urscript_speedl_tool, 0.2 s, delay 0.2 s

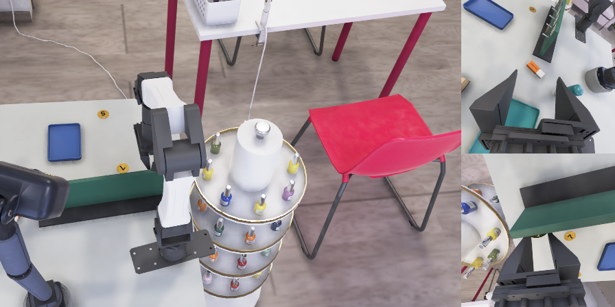R -36 1178 811, 2 99 -10, -97 -1 -25, 31. L -431 1145 688, 79 56 24, 40 -18 -90, 75. Camera 2046, 10 80 60, 99 -13 0

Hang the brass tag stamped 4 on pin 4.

speedl(in_tool([0.001, 0.000, 0.010, 0.00, -0.04, 0.00]), a=5) # right
rq_move(161) # right
speedl(in_tool([0.000, 0.000, 0.000, 0.00, 0.00, 0.00]), a=5) # left
rq_move(0) # left
